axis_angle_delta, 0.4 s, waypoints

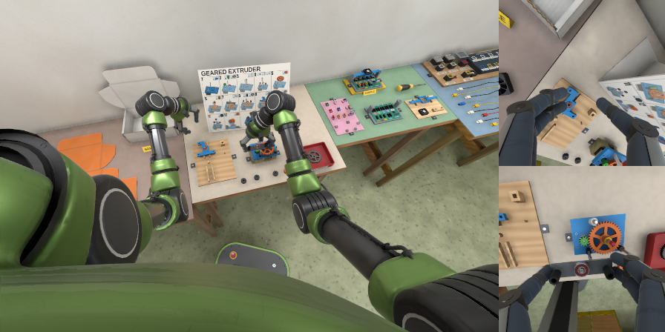R 543 83 139, -1 -2 -100, 45 -89 1, 82, tips 0 -50 146, 12 49 147, -12 49 147. L 592 389 133, 15 -8 -99, 87 -46 17, 42, tips 0 30 146, 12 -29 147, -12 -29 147. Base. Head 13 63. Camera 96 16 861, 44 10 -89, 22 -98 0

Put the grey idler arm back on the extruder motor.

right position: 2.5 -4.5 -1.4; rotation: -0.97 -0.24 -0.05 0.3; gripper: 6.7; thumb: 0.0 1.0 0.0; index: 0.0 -0.9 0.0; middle: 0.0 -0.9 0.0
left position: 0.0 0.1 0.0; gripper: 4.2; thumb: 0.0 0.0 0.0; index: 0.0 0.0 0.0; middle: 0.0 0.1 -0.1
base: 0.0 0.0 0.0
head: -0.1 -0.2
